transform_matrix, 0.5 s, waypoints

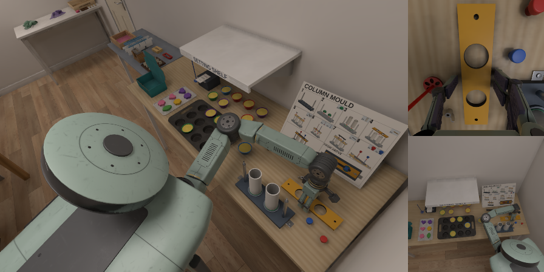R 552 -364 840, 0 0 -100, -94 35 0, 74. Base. Camera 51 -365 1764, 49 48 -73, 54 -82 -18
matrix: -0.348 -0.937 -0.003 0.552 -0.937 0.348 -0.003 -0.364 0.004 0.002 -1.000 0.840; gripper: 0.074
base: 0.000 0.000 0.000

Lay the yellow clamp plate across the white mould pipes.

matrix: -0.349 -0.937 -0.004 0.552 -0.937 0.349 0.004 -0.364 -0.002 0.005 -1.000 0.839; gripper: 0.033
base: 0.000 0.000 -0.001
